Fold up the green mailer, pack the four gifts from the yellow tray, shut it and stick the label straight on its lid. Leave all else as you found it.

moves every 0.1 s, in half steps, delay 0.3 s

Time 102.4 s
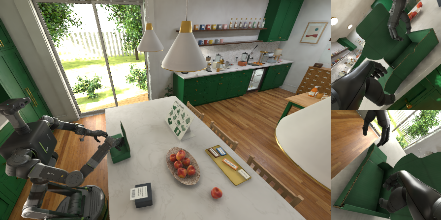C532 R392738469522597508473498596031t515524624i521570625m504570626r487570621l472572609e351711379 L342741498526595516408529473062t515492624i521414625m504415626r487414622l473412609e261736539

R489498509495506511500 L479500492494474498500
hold
R498498499
L498498499
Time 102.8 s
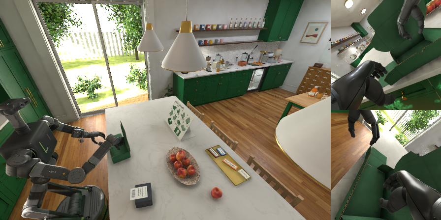C532 R389739472512599504480499598031t515524624i521570625m504570626r487570621l472572609e352710384 L336742497525596516420529448062t515492624i521414625m504415626r487414622l473412609e263742532

L498498499500500500500
R499512498501500498500 L496508501498496501500
R499542498 L493524502496490507500
R497570497501498498500 L491536502493486510500
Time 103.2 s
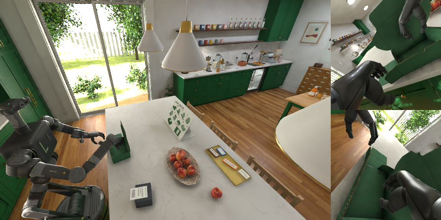C532 R389739472511599503480499598031t515524624i521570625m504570626r487570621l472572609e352710385 L336742496524596516421529446062t515492624i521414625m504415626r487414622l473412609e264743530

R497580497501498496500 L489542501492484512500
R497576497 L491544504493486510500
R499570498 L495542505494488507500e485508496
R499556498501500498500 L500540506
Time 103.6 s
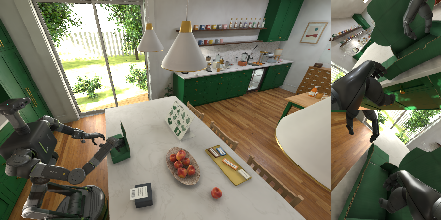C532 R389748472512599503480499598031t515524624i521570625m504570626r487570621l472572609e350713384 L335747497519597514423523440062t515492624i521414625m504415626r487414622l473412609e263745528

R498540499 L507538506498496501500
R498522499 L505530505
R499520498498500499500 L503514503500500500500
Rt500500501
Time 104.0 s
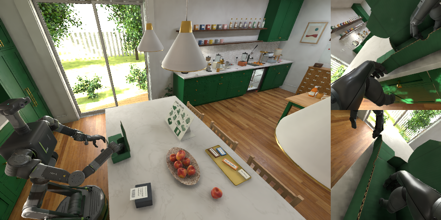C532 R389760472514599504479499598031t515524624i521569625m504570626r487570621l472572609e347719384 L334756498514598512427518434062t515492624i521414625m504415626r487414622l473412609e260747527

hold
Rt501501501i500502502
hold
hold
